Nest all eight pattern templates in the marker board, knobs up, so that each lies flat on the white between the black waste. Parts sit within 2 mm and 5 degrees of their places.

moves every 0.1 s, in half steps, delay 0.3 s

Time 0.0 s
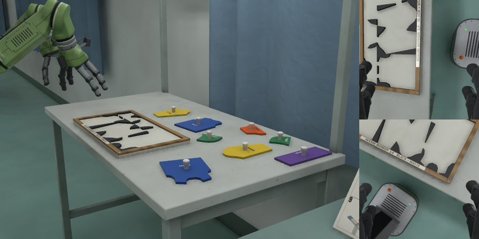C515 R419559573516592535587504450126t518426647i518574647m482574647r482426647e346538526 L383561644534593490417525450126t518574647i518426647m482426647r482574647e310547614

hold
B503499500
B509495502
B519490504
R506502500 B530484505
B539479506
B547475508
B553472510
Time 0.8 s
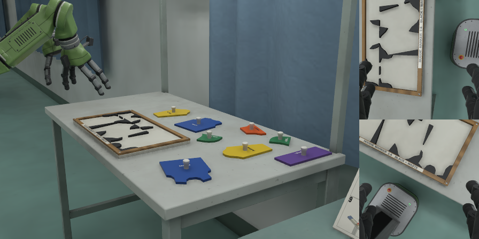C515 R423559574517592535587503451126t518426647i518574647m482574647r482426647e350538526 L386561645535593490418526449126t518574647i518426647m482426647r482574647e313547614

B558470510
B561469510
B562468511
B562468511
B561468511
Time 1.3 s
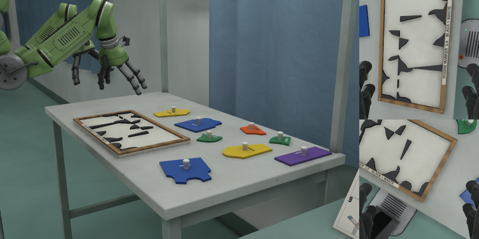C515 R454559575515592536588504453126t518426647i518574647m482574647r482426647e379538526 L415561645535593491419525447126t518574647i518426647m482426647r482574647e340547613

B558470510
B553473509
B546476508
B539479507
B529484505
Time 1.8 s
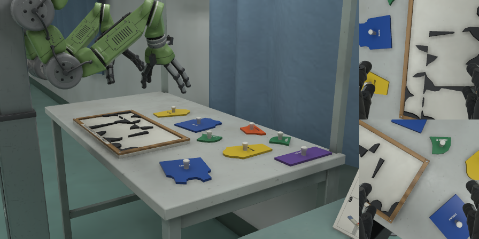C515 R489560579513592536590504457126t518426647i518574647m482574647r482426647e416538527 L448562648535593492421525444126t518574647i518426647m482426647r482574647e374547612

B520490503
L492498499 B510495502
hold
hold
hold
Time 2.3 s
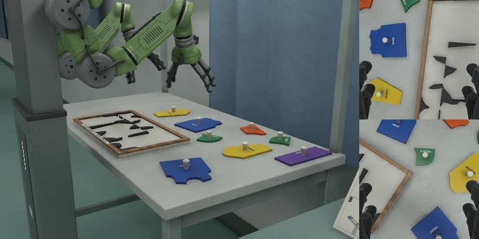C515 R508560582512592537591504458126t518426647i518574647m482574647r482426647e438538528 L465562649535593493422525442126t518574647i518426647m482426647r482574647e393547612

hold
hold
L504492499t500499500i500501500m500501500r500499500
L502486501t500493500i500507500m500507500r500493500
L498488499t500488500i500512500m500512500r500488500
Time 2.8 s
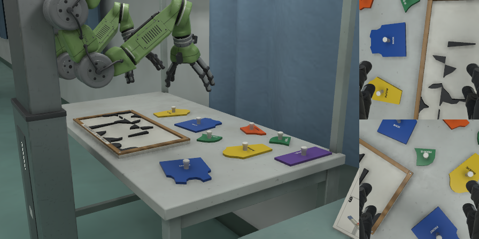C515 R506559582513592537591504459126t518426647i518574647m482574647r482426647e439538528 L463561649535593493422525442126t518574647i518426647m482426647r482574647e394547612

Lt500489500i500511500m500511500r500489500
Lt500491500i500511500m500511500r500489500
Lt500494500i500511500m500511500r500489500
Lt500495500i500511500m500511500r500489500
Lt500495500i500511500m500511500r500489500
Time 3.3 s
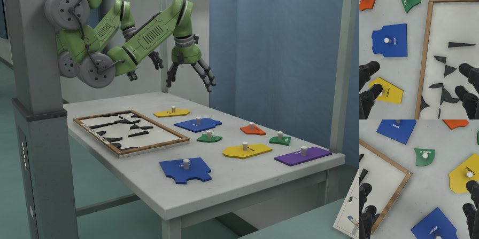C515 R507559582513592537591504459126t518426647i518574647m482574647r482426647e439538528 L464559649535593493422525442108t518562647i518438647m482438647r482562647e395546613

Lt500493500i500511500m500511500r500489500
Lt500492500i500511500m500511500r500489500
L499500502502500501500t500492500i500512500m500512500r500488500
L497502509506500502500t500492500i500512500m500512500r500488500
L496504518509502503500t500491500i500512500m500512500r500488500
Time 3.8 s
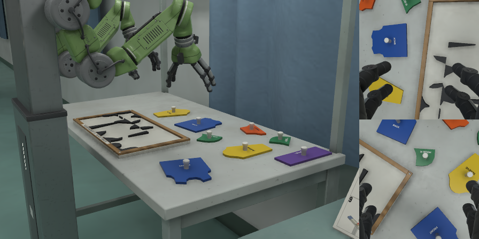C515 R507559582513592536591504459126t518426647i518574647m482574647r482426647e439538528 L464559649535593493422525442081t518552647i518455647m482455647r482545647e395546613

L495506526515502505500t500491500i500505500m500505500r500495500
L493508536521502508500t500490500i500505500m500505500r500495500
L492508544526502510500t500488500
L492506552530504511500t500497499i500508498m500508498r500492498
L490504556534506512500t500499500i500501500m500501500r500499500e499500504
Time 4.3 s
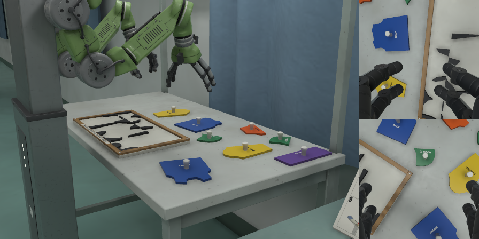C515 R507559582513592536591504459126t518426647i518574647m482574647r482426647e439538528 L463561654532595501421527445054t518539647i518469647m482469647r482531647e395546613

L491500560538508514500t500498500i500502500m500502500r500498500e497498501
L495496560541512515500t500491498i500508498m500508498r500492498e495498502
L500492558544516514500t500497500i500499500m500499500r500501500e493498502
Re500502500 L509488550546522515500t500499500e487494500
L521484542546528515500
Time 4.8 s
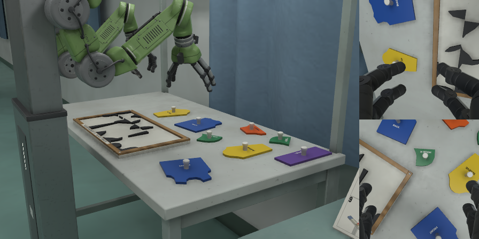C515 R507559582513592536591504459126t518426647i518574647m482574647r482426647e439538528 L461562669523594526415532458041t518531647i518473647m482473647r482527647e395546614

L533480531546532513500
L545476523548536509500
L558470510550542508500
L571464498551548506500
L581460483551552501500
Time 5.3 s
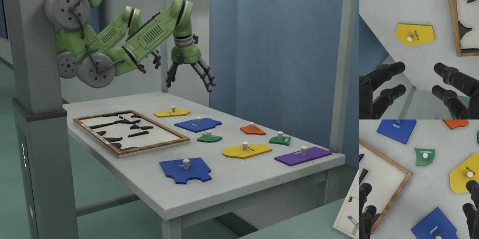C515 R507559582513592536591504459126t518426647i518574647m482574647r482426647e439538528 L466558681522580556405531492039t518528646i518473646m482473646r482527646e393546615

L591456467552554498500
L596452448555558496500
L597452433560562498500
L594452428576564507500
L590456428603564522500
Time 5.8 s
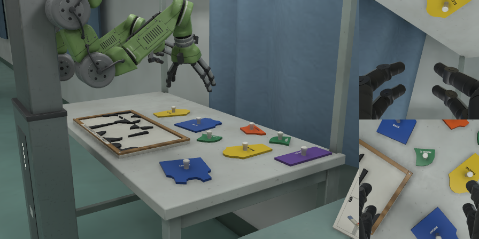C515 R507559582513592536591504459126t518426647i518574647m482574647r482426647e439538528 L487547678548550572413519545039t518528646i518472646m482472646r482528646e389549617

L587468423634562540500
L587490406664558553500
L586522380681556559500
L583556349689556560500
L574580331680560550500
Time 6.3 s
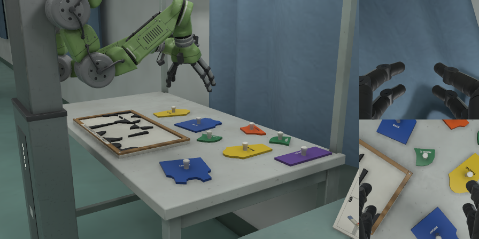C515 R507559582513592536591504459126t518426647i518574647m482574647r482426647e439538528 L511536659581506559454445570039t518528646i518472646m482472646r482528646e386550621

L562582329657564538500
L550558346620562522500
L540520372582558515500e548490496
L536488400553552513500
L537478422544544518500
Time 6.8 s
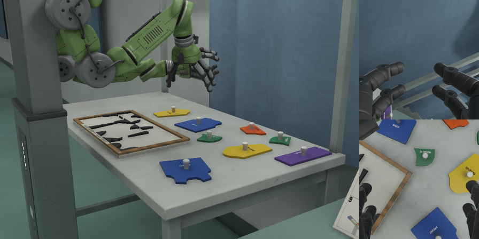C515 R507559582513592536591504459126t518426647i518574647m482574647r482426647e439538528 L531550619600494502496415447039t518528646i518472646m482472646r482528646e391550622

L534474448539532521500
L524484475532522522500
L519492494533514525500
L514506509535506528500
L510524519534502529500
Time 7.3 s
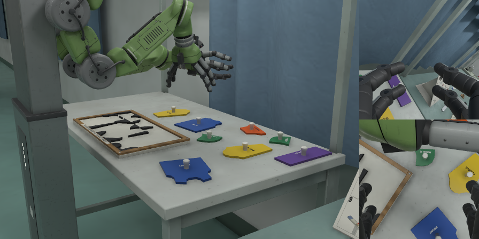C515 R507559582513592536591504459126t518426647i518574647m482574647r482426647e439539528 L540548596593514466480443420039t518528646i518472646m482472646r482528646e404547621

L504540525535500532500
L495556526535502534500
L487566525534502536500
L480568525531504537500
L477562523530506534500
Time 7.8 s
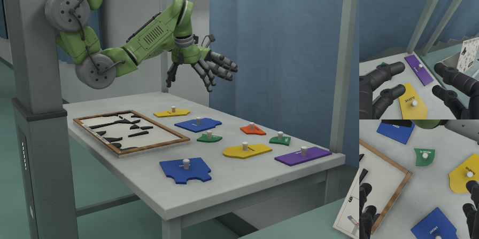C515 R507559582513592536591504459126t518426647i518574647m482574647r482426647e439539528 L543555600584546471487465407039t518528646i518472646m482472646r482528646e414541621

L474556525528506534500
L475546523526504529500
L475538521521504525500
L479530518516504521500
L481520517513502516500
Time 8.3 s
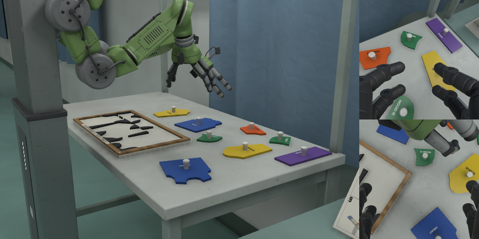C515 R507559582513592536591504459126t518426647i518574647m482574647r482426647e439539528 L537572607564575485490488401039t518528646i518472646m482472646r482528646e420538620

L484514513510502512500
L488510509507502509500
hold
hold
hold
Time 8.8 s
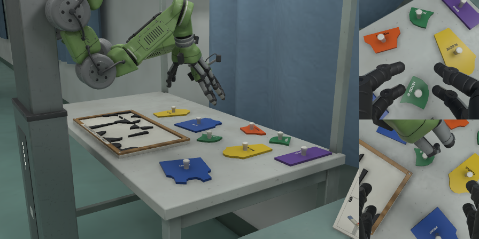C515 R507559582513592537591504459126t518426647i518574647m482574647r482426647e439539528 L532579611552585493489499401039t518528646i518472646m482472646r482528646e423536620

hold
hold
L496498501
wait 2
L498498499
hold
L502500501
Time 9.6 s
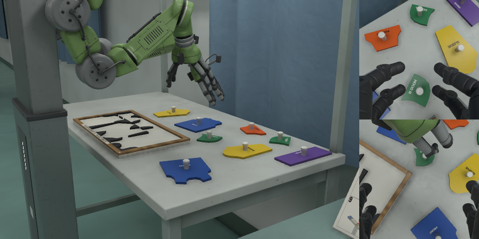C515 R507559582513592537591504459126t518426647i518574647m482574647r482426647e439539528 L532579612551586494489500401039t518528646i518472646m482472646r482528646e424536620

L524508515500496500500
L552516532500492500500
L577524547501490498500
L591530554501490498500
L596534558501490498500
L594534558501488498500
L586534555501488498500
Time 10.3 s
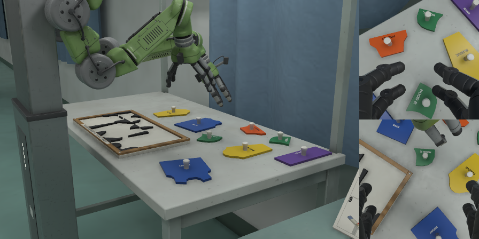C515 R507559582513592537591504459126t518426647i518574647m482574647r482426647e439539528 L541582617551586496493500400039t518528646i518472646m482472646r482528646e433535621

L577532547501490498500
L562528540503492499500
L547522530
L525512518501496498500
hold
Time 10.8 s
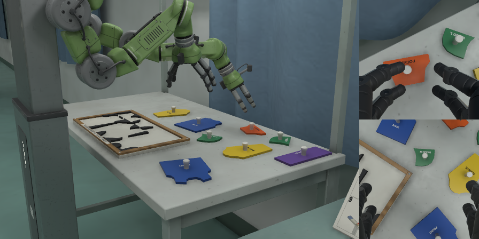C515 R507559582513592536591504459126t518426647i518574647m482574647r482426647e439539528 L565592631551586501502500400039t518528646i518472646m482472646r482528646e456528625

hold
hold
hold
hold
L502532507t500495500i500505500m500505500r500495500
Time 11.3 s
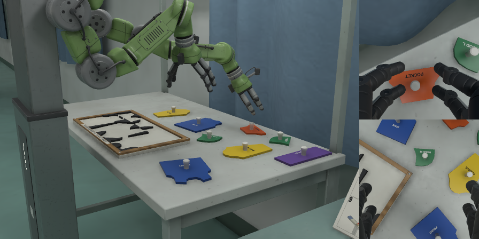C515 R507559582513592537591504459126t518426647i518574647m482574647r482426647e439539528 L572595635551586503505500400039t518528646i518472646m482472646r482528646e464524627

L506564513500502500500
L504574512
L502558507t500496500i500505500m500505500r500495500
L497540501t500496500i500505500m500505500r500495500
L496524499t500496500
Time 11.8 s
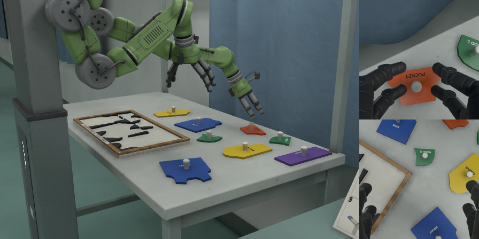C515 R507559582513592537591504459126t518426647i518574647m482574647r482426647e439539528 L572602636551586503505500400033t518524646i518475646m482475646r482525646e467524628

L494510498t500496500i500505500m500505500r500495500
Lt500496500i500505500m500505500r500495500
Lt500496500i500505500m500505500r500495500
L497498501t500496500i500505500m500505500r500495500
Lt500496500i500505500m500499500r500501500
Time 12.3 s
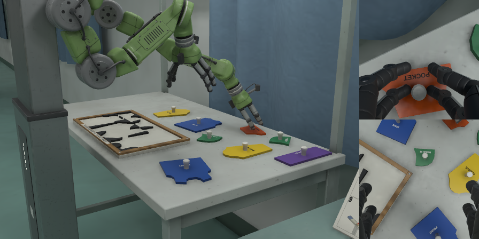C515 R507559582513592537591504459126t518426647i518574647m482574647r482426647e439539528 L573612637552586502504500400021t518518646i518482646m482482646r482518646e472521628

Lt500496500i500505500r500500499
Lt500496500i500505500m500499499r500500499
Lt500496500i500505500
Lt500496500i500505500
Lt500496500i500504500
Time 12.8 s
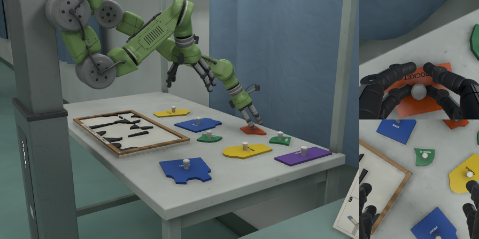C515 R507559582513592537591504459126t518426647i518574647m482574647r482426647e439539528 L573612637552586502504500400007t518512646i518489647m482483647r482517647e473521628

Lt500496500i500503500
Lt500497498i500506497m500507498r500493498
Lt500496498i500508496m500508498r500492498
L498496499t500499498i500505497m500505498r500495498
L498488499m500504499r500496499
L498476499t500498499
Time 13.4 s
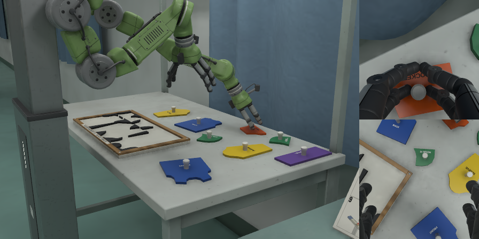C515 R507559582513592537591504459126t518426647i518574647m482574647r482426647e439539528 L573612637552586502504500400000t518507647i518494647m482483646r482516646e473521628

L496462501
L496448501
L496442501
L496444501
L496466499
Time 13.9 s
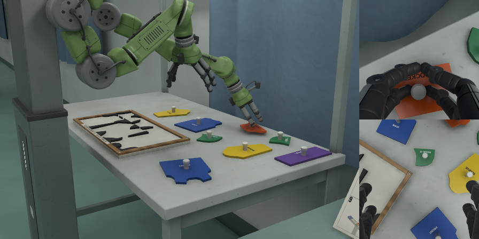C515 R507559582513592537591504459126t518426647i518574647m482574647r482426647e439539528 L573608637552586502504500400000t518508646i518495646m482484646r482515646e470523628

L498486499
hold
hold
hold
hold
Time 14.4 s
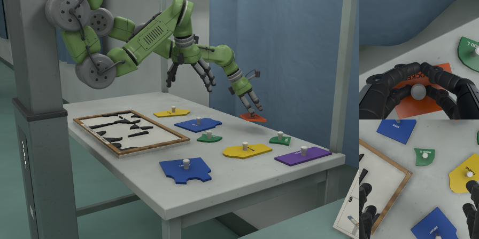C515 R507559582513592537591504459126t518426647i518574647m482574647r482426647e439539528 L572598637552586503504500400000t518508646i518495646m482484646r482515646e466523628

L496498501
hold
Re507512505 Lt500498499e502498501
hold
hold
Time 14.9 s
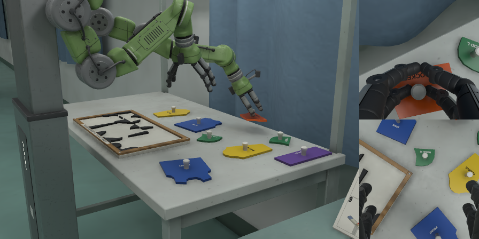C515 R507559582513592537591504459126t518426647i518574647m482574647r482426647e439539528 L573598637552586502504500400000t518508646i518495646m482484646r482515646e466523628

Li500503498
R501500498t500503500i500498500m500498500r500502500 L496494501
R518510485500496500500t500508500i500492500m500492500r500508500 L482484502500496500500
R497498501500500500500t500512500i500488500m500488500r500512500 L497498501500500500500
R487492508t500511500i500489500m500489500r500511500
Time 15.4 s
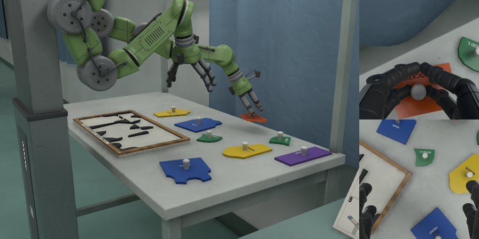C515 R507559582513592537591504459126t518426647i518574647m482574647r482426647e440540529 L573598637552586502504500400000t518508646i518495646m482484646r482515646e466523628

Rt500508500i500489500m500489500r500510500
R498500499t500506500i500489500m500489500r500511500 L496498499i500504499
Rt500504500i500489500m500489500r500511500
Rt500505500i500489500m500489500r500511500
Rt500507500i500489500m500489500r500511500
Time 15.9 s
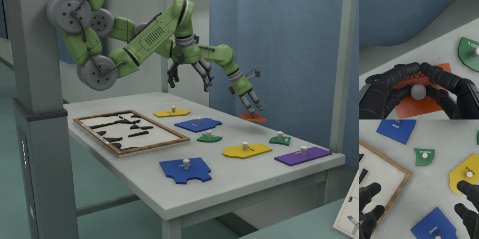C515 R507559582513592536591504459103t518440647i518560647m482560647r482440647e440540529 L573598637551586502504500400000t518508646i518494646m482484646r482515646e466523628

Rt500508500i500489500m500489500r500511500
Rt500509500i500489500m500489500r500511500
Rt500509500i500488500m500488500r500512500
Rt500509500i500488500m500488500r500512500
Rt500508500i500494500m500494500r500505500
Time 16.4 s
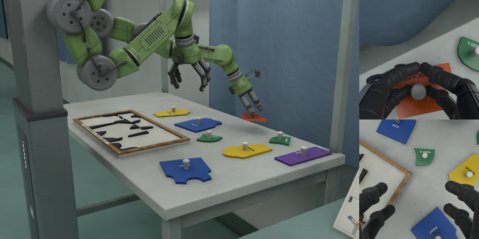C515 R507559582513592537591504459077t518450647i518543647m482543647r482457647e440540529 L572598637551586502504500400000t518508646i518495646m482484646r482515646e466523628

Rt500511500i500495500m500495500r500505500
Rt500505499i500498499m500498499r500502499
Rt500505498i500489497m500489497r500511497
Rt500503500i500499500m500499500r500501500
Rt500503500i500496500m500496500r500504500
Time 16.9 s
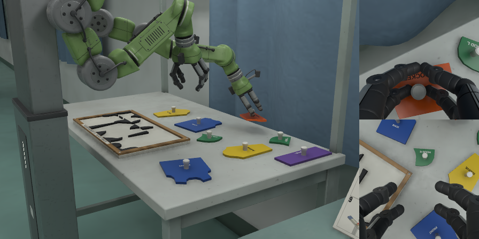C515 R507559582513592537591504459050t518464647i518530647m482530647r482469647e440540529 L572598637551586502504500400000t518508646i518495646m482484646r482515646e466523628

Rt500510498i500490497m500490497r500511497
Rt500503500i500503500m500503500r500498500
Rr500495501
hold
Ri500504501m500504501
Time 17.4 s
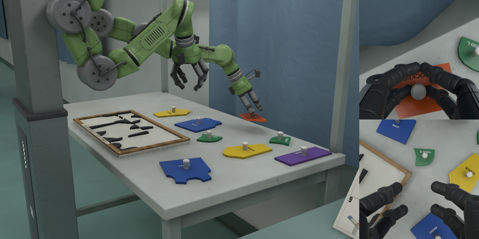C515 R507559582513592537591504459035t518471646i518522646m482522646r482477646e440540529 L572598637551586502504500400000t518508646i518495646m482484646r482515646e466523628

hold
Rr500499500
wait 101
L482484504500498500500
L462470505500494500500
L431470509500490500500
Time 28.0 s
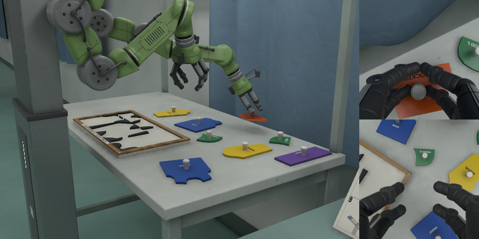C515 R507559582513592537591504459040t518472646i518528647m482528647r482472647e440540529 L572598637551586502504500400000t518508646i518495646m482484646r482515646e466523628

L406478513500486500500
L392490516500482500500
L389496517500482500500
L389500517500482500500
R501500504 L392500516500482500500
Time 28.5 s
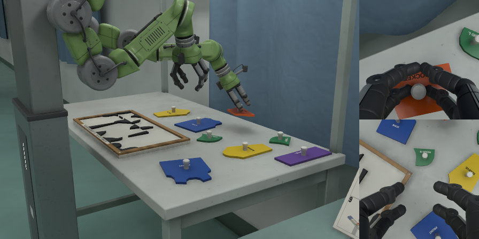C515 R507559582512592537591504459040t518472646i518528647m482528647r482472647e440540529 L558592639551586507512500401000t518508646i518495646m482484646r482515646e452529627

R511500528 L403500516500484500500
R523500553 L414502513499486502500
R538502576500498500500 L428502510499488502500
R550504584501496498500e577508547 L443502509499490502500
R566508582501494498500e582508555 L468500507
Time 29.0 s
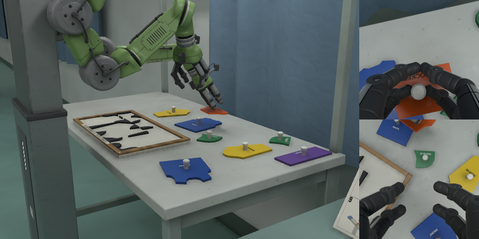C515 R509560585513592536591504459040t518472646i518528647m482528647r482472647e442540529 L531592643551585514526500404000t518508646i518495646m482484646r482515646e425535624

R577510569501492498500e581508559 L489500502500498500500e492500499
R587514547501492498500e547502534 L498498499e500502500
R596520524501492498500
R598524493499490497500
R595528467499488496500
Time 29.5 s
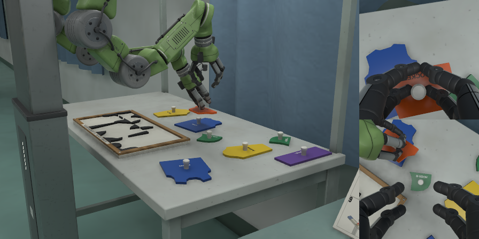C515 R525562605511592537593504463040t518472646i518528647m482528647r482472647e462542541 L522592645549585516532500405000t518508646i518495646m482484646r482515646e415536623

R583532443501488496500
R572534426501488496500
R559536415499490497500
R548536409499490497500
R534536406499490497500
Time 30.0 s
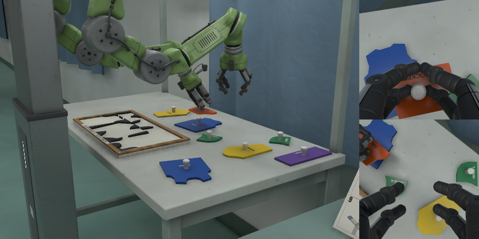C515 R548569599508592537596503472040t518472646i518528647m482528647r482472647e477540547 L522592645549586516532500405000t518508646i518495646m482484646r482515646e414536623

R523536402499490497500
R513536400499490497500
R505536400499490497500
R495534402499490497500
R487530402498492499500
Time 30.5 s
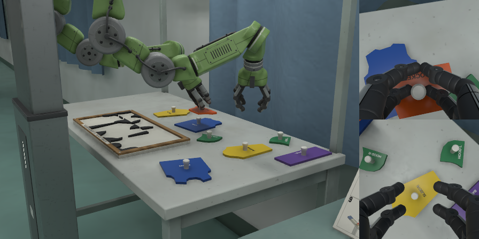C515 R558579575506592538598502482040t518472646i518528647m482528647r482472647e481541541 L522592645549586516532500405000t518508646i518495646m482484646r482515646e414536623

R478526403498494499500
R471522404498494499500
R470518408
R469512414498498499500
R472506430498498499500
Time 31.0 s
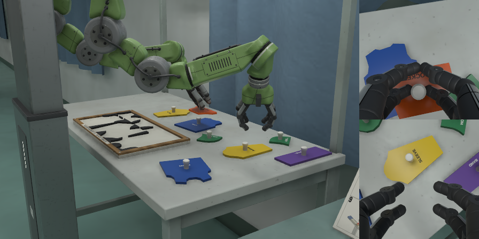C515 R556587550504592538599500489040t518472646i518528647m482528647r482472647e479543534 L522592645549586516532500405000t518508646i518495646m482484646r482515646e415536623

R479502448
R489500472
hold
R497498501
hold
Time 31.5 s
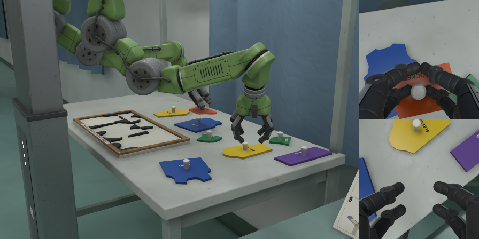C515 R550590532504592538600500491040t518472646i518528647m482528647r482472647e475544530 L522592645549586516532500405000t518508646i518495646m482484646r482515646e415536623

hold
hold
R496496501
hold
hold
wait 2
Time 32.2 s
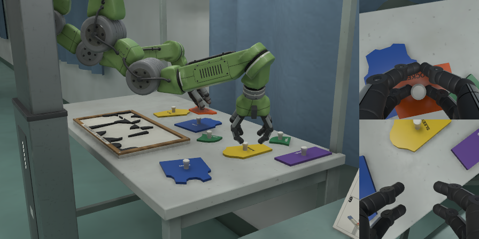C515 R550590531504593538600500491040t518472646i518528647m482528647r482472647e475544530 L522592645549586516532500405000t518508646i518495646m482484646r482515646e415536623

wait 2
B495504500
B486512500
B474521500
B465529500
L484494503 B457535501
B452540501
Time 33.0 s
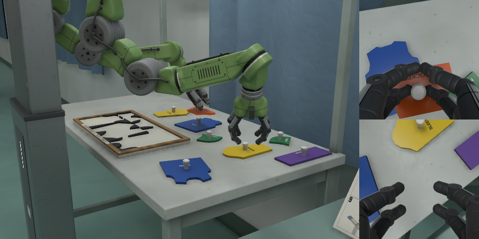C515 R547591532503593538600500491040t518472646i518528647m482528647r482472647e472544531 L519593645549586517532500405000t518508646i518495646m482484646r482515646e412536623

B449542501
B449542500
B452540500
B457536500
B464531501
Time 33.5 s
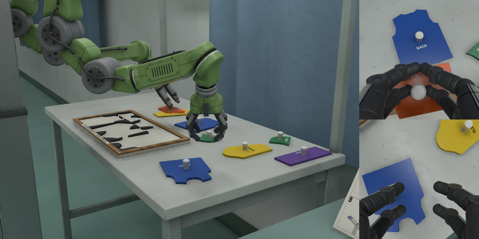C515 R515589537504593538600499492040t518472646i518528647m482528647r482472647e443544535 L486592651549585516532500405000t518508646i518495646m482484646r482515646e383536628

B472523501
B481515500
B492506500
R508504496
hold
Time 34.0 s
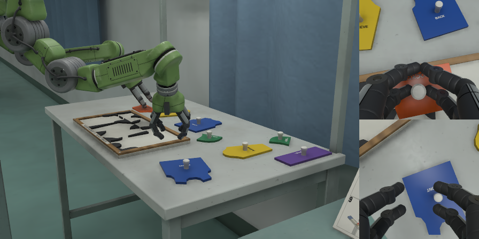C515 R490589542504593537600499492040t518472646i518528647m482528647r482472647e417544540 L461592655550585516532500405000t518508646i518495646m482484646r482515646e357536632

hold
hold
hold
hold
hold
